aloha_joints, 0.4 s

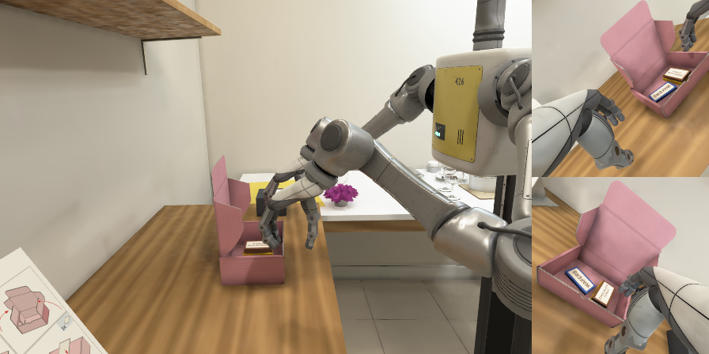R joints 39 33 -57 131 16 -108 80, 533 -89 135, 0 1 -100, 100 -9 0, 86, tips 10 0 134, 25 102 135, 7 102 135, -11 103 131. L joints 29 52 -35 135 37 -85 47, 549 211 165, -1 0 -100, -95 32 1, 54, tips 13 -16 134, 25 -86 136, 6 -86 136, -11 -86 131. Torso joints 794. Base. Camera 603 935 489, -1 -97 -25, -100 2 -5
[0.498, 0.910, -0.614, 2.359, 0.653, -1.481, 0.812, 0.52, 0.013, -0.016, 0.134, 0.025, -0.086, 0.136, 0.006, -0.086, 0.136, -0.011, -0.086, 0.131, 0.684, 0.571, -0.999, 2.284, 0.274, -1.886, 1.395, 0.83, 0.010, 0.000, 0.134, 0.025, 0.102, 0.135, 0.007, 0.102, 0.135, -0.011, 0.103, 0.131, 0.794, 0.000, 0.000, 0.000]

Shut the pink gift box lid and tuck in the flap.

[0.686, 0.712, -0.754, 2.394, 0.575, -1.737, 1.007, 0.52, 0.013, -0.016, 0.134, 0.025, -0.086, 0.136, 0.006, -0.086, 0.136, -0.011, -0.086, 0.131, 0.610, 0.761, -0.843, 2.296, 0.383, -1.715, 1.297, 0.79, 0.010, 0.003, 0.133, 0.025, 0.100, 0.135, 0.006, 0.101, 0.135, -0.011, 0.100, 0.131, 0.793, 0.000, 0.000, 0.000]
